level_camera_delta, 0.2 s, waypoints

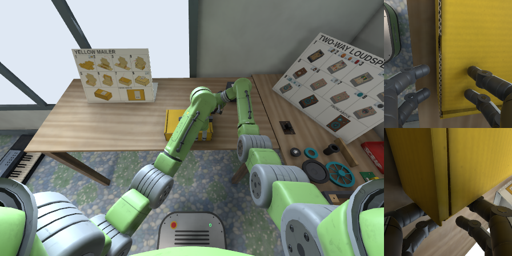R 63 644 582, -66 73 16, -74 -67 -1, 20, tips 18 -18 146, 18 18 146, -18 18 147, -18 -18 147. L 36 606 406, 0 98 18, -2 -18 98, 49, tips 18 33 147, 18 -33 147, -18 -33 146, -18 32 146. Base. Head 0 55. Camera 689, 0 82 57, 100 0 0

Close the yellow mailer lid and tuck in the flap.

R509492504500500500502t500499500i500501500m500501500r500499500 L499495501500500500489t500492500i500508500m500508500r500493501 B500500500
